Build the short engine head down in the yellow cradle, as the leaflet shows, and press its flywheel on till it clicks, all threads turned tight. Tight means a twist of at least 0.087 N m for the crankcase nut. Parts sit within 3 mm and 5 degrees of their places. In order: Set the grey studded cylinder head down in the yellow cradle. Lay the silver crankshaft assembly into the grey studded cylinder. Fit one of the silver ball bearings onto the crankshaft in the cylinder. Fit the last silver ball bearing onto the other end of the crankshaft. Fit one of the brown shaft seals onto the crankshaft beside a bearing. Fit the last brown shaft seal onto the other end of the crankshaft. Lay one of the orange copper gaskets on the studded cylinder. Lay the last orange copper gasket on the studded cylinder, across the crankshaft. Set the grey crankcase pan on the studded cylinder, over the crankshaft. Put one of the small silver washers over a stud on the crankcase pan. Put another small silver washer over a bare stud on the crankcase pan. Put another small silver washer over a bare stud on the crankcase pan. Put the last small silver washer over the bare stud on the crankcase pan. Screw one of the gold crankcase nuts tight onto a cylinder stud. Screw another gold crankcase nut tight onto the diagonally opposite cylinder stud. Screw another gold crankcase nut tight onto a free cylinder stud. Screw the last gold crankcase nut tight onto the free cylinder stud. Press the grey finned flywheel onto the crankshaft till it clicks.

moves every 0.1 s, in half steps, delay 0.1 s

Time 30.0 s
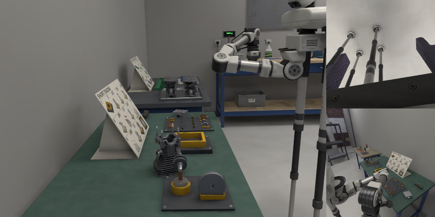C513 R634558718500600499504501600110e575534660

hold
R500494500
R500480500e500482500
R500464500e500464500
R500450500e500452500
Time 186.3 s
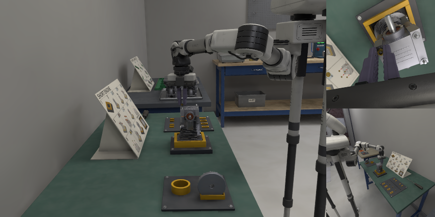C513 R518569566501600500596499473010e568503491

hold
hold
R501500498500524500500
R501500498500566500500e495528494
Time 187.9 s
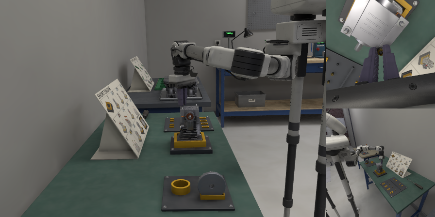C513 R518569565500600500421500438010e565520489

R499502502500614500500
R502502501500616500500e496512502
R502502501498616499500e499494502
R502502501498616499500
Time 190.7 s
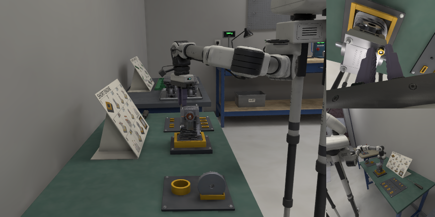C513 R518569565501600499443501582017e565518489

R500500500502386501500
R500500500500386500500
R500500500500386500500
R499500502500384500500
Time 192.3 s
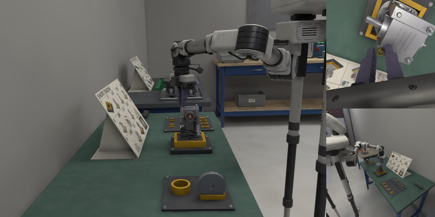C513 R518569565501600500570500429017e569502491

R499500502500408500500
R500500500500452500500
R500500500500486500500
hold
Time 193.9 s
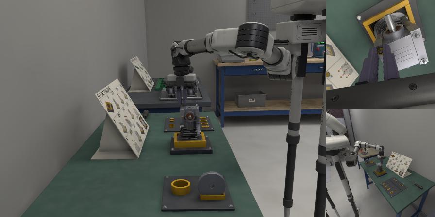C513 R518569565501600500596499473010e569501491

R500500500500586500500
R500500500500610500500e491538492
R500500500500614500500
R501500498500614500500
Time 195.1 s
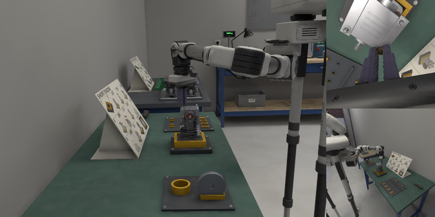C513 R518569565500600500421500438010e565518489

R501500498500614500500
R501500498500614500500
R501500498500616500500
R501500498498616499500e500494500
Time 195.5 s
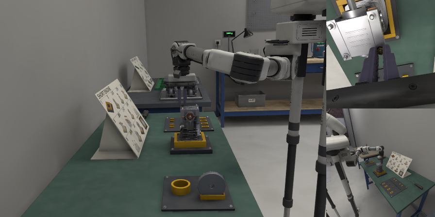C513 R518569565500600500401500514010e564523489

R501500498498614499500
R501500498498614499500
R500500500500616500500
R500500500500616500500e500502500
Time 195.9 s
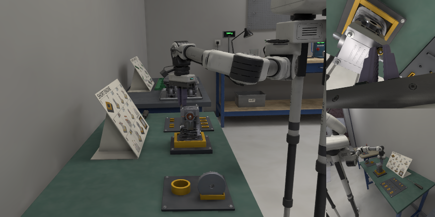C513 R518569565501600500441500581010e564523489

R500500500500614500500e504476501
R500500500498614499500
R500500500498616499500
R500500500500616500500
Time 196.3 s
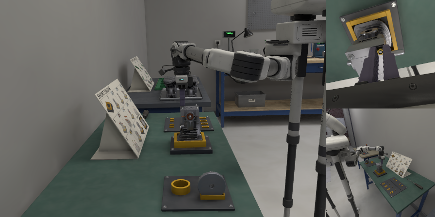C513 R518569565501600500518500598010e565522489

R500500500500608500507
R500500500500570500500
hold
R502500501500504500500
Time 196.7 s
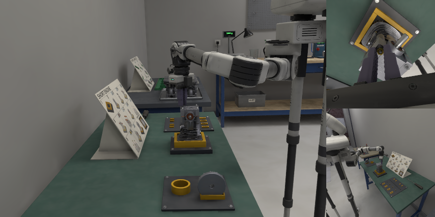C513 R518569565501600500571500570017e564526489

R500500500500494500500
R500500500500456500500
R500500500500414500500
R500500500500390500500
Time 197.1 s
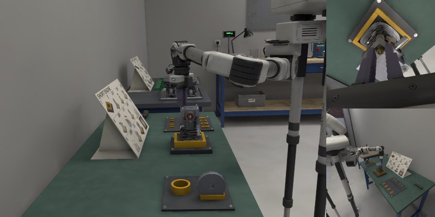C513 R518569565501600500557500582017e564525489

R500500500500384500500
R500500500500384500500
R500500500502384501500
R500500500502386501500
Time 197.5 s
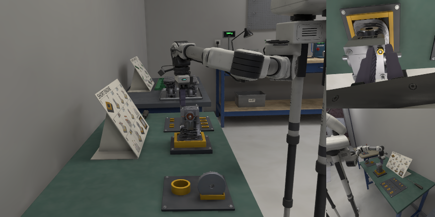C513 R519569565501600500480500598017e565520489

R500500500500386500500
R500500500500386500500
R500500500500384500500
R500500500500384500500
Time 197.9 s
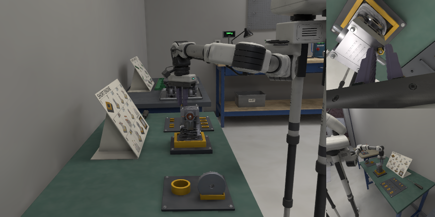C513 R519569565500600500411501545017e566514489

R500500500500384500500
R500500500502386501500
R500500500502386501500
R500500500500386500500
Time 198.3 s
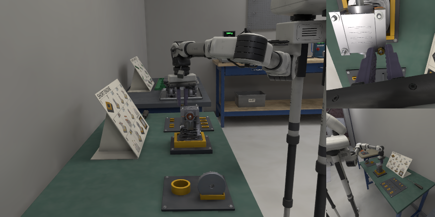C513 R518570565500600500403500476017e567509490

R499500502500384500500e503472507
R499500502500384500500
R500500500502386501500e503488502
R501500498500386500500e501502498
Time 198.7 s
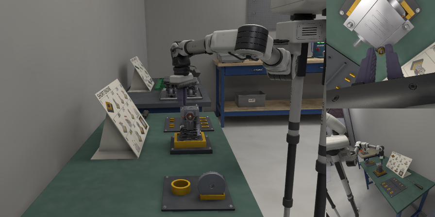C513 R518570565501600500450500413017e568503491

R500500500500384500500
R499498502500384500500e498504499
R500498500499386502500e498506499
R500500500500386500500e501500498
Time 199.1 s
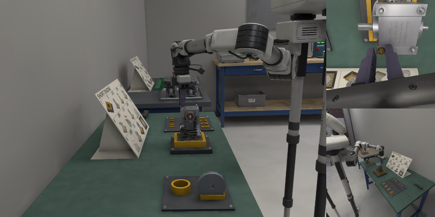C513 R518569565501600500528500404017e568502491

R500500500500384500500e500502500
R500500500500384500500
R500502500500392500500e505484503
R500500500499430502500
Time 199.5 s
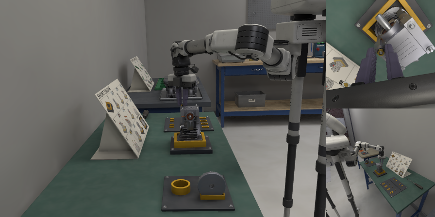C513 R518569565501600500588499453017e569503491

R500500500500472500500
R500500500500496500500
hold
hold
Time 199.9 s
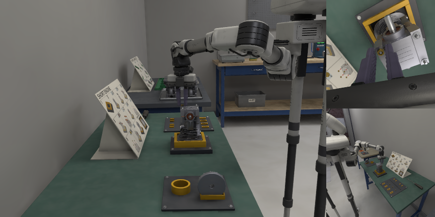C513 R518570565501600500596499473017e569500492

hold
R499498497500500500496
hold
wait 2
R499500502500500500497
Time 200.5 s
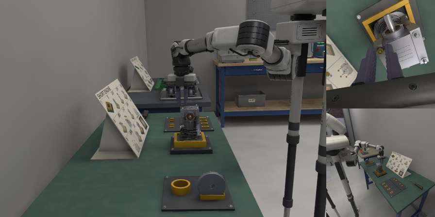C513 R518569565500600500596499473013e569500491

hold
R500500500500500500497
hold
R500500500500508500500
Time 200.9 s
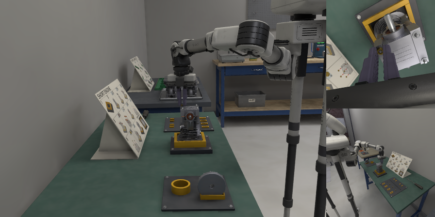C513 R518569565501600500596499473010e569500492

R500500500500544500500
R500502500500586500500
R500502500500610500500
R500502500500614500500
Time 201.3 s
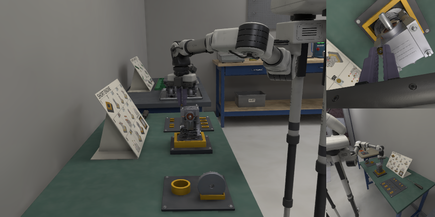C513 R518569565500600500585499447010e569502491

R502502501500616500500e491540492
R502502501500616500500
R501502498498616499500
R501502498498614499500
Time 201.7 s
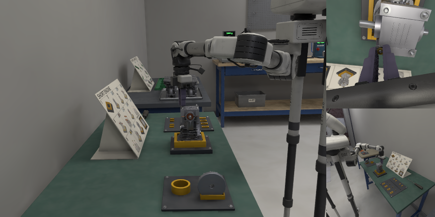C513 R518569565500600500520500402010e567510489

R501502498498614499500
R501502498501614498500
R501502498501616498500e495534497
R501502498498614499500
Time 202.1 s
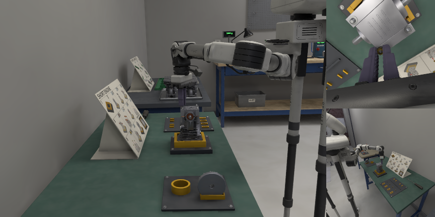C513 R518569565500600500443500418010e566515489

R501502498498614499500
R501502498498614499500
R501502498500616500500
R499502497500616500500
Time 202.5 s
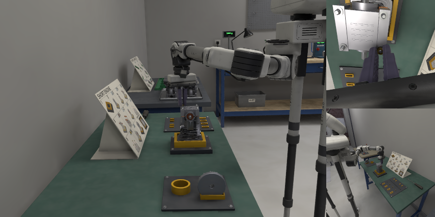C513 R518569565500600500401500484010e565520489

R499502497498614499500
R499502497498614499500e500496500
R499502497498616499500
R499502497500616500500
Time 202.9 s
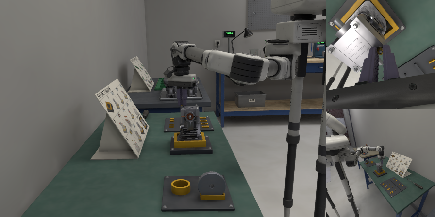C513 R518569565500600500420500560010e564523489

R499502497500614500500
R498502499500614500500
R498502499497614501500e502480501
R498502499497616501500
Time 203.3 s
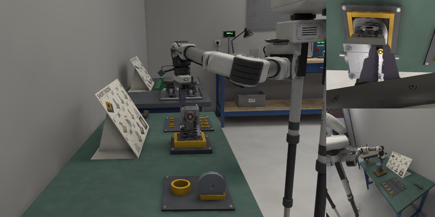C513 R518569565500600500488500599010e564525489

R498502499500616500500
R498502499500608500507
R500502500500570500500
hold
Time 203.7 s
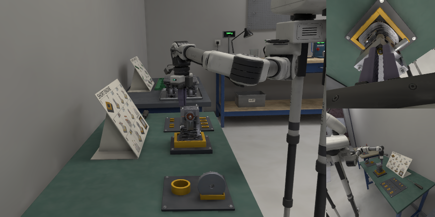C513 R518569565500600500568500574010e564525489

hold
R500500500500492500500
R500500500500458500500
R500500500500418500500
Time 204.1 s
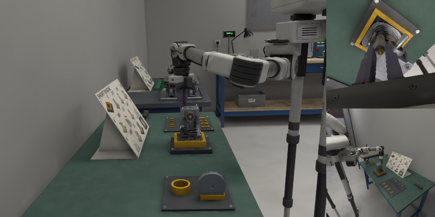C513 R518570565501600500570500571017e564525489

R498500499500396500500
R500500500500392500500
R500500500500392500500
R500500500500392500500
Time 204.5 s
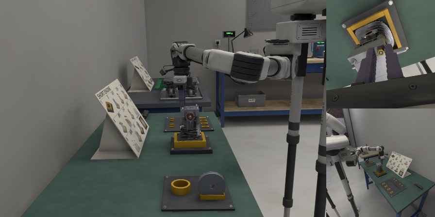C513 R518570565501600500514500599017e565522488

R500500500500392500500
R500498500500390500500
R500498500502390501500
R500500500502392501500
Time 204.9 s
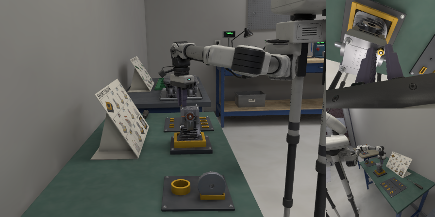C513 R518570565501600500442501581017e565517489

R500502500500392500500
R500500500500392500500
R500498500500392500500
R500500500500392500500
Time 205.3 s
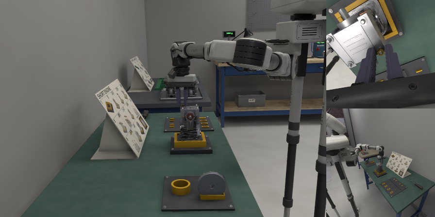C513 R518570565501600500402501519017e567512489

R500500500500390500500
R500500500502390501500
R500500500502392501500
R500500500500392500500e503488502
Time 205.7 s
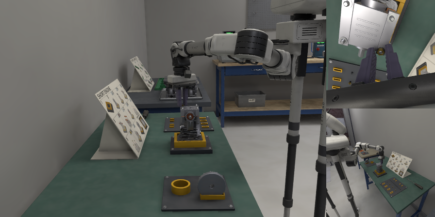C513 R518570565501600500422501438017e569504490

R500500500500392500500e501494503
R499500502500392500500
R500500500500392500500e498504499
R500498500500398500500e497510498
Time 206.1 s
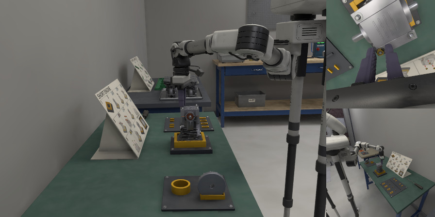C513 R518570565501600500476500403017e569502491

R500500500500432500500
R500500500
hold
hold
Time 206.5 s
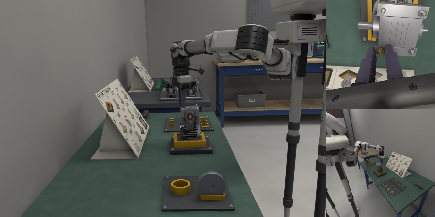C513 R518570565501600500525500403017e568503491

hold
R500500500500500500495
hold
hold
R500500500500500500496
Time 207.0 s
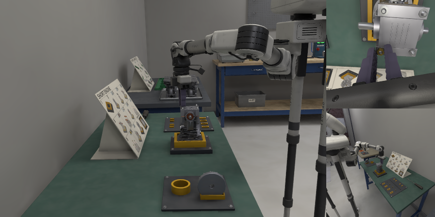C513 R518570565501600500525500403012e568503491

R500500500500500500497
hold
hold
R500500500500500500497
R500500500500524500500
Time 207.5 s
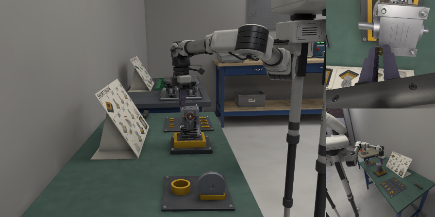C513 R518570565501600500525500403010e568503491

R500500500500568500500
R500500500500602500500
R500500500500614500500
R500500500500614500500
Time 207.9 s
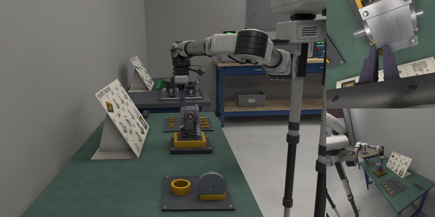C513 R518570565501600500476500403010e568506490

R500500500500614500500
R500500500500616500500
R500500500500616500500e493536495
R500500500500616500500
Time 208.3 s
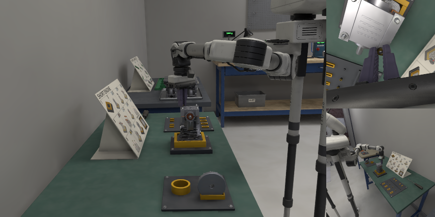C513 R518570565500600500413500450010e567512489

R500500500500614500500
R500500500498614499500
R500500500498616499500
R500500500500616500500
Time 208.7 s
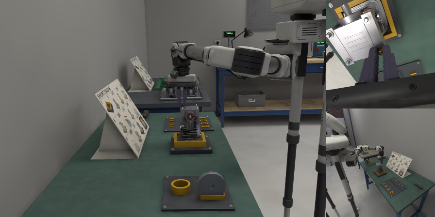C513 R518570565500600499404500528010e565518489

R500500500500616500500
R500500500500616500500
R500500500498616499500
R500500500498616499500e501496498
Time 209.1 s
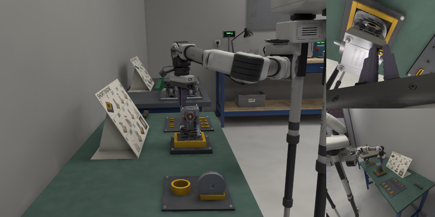C513 R518570565500600500455500589010e565523488

R500500500498614499500e504486498
R501500498500590500500
R501500498500548500500
hold
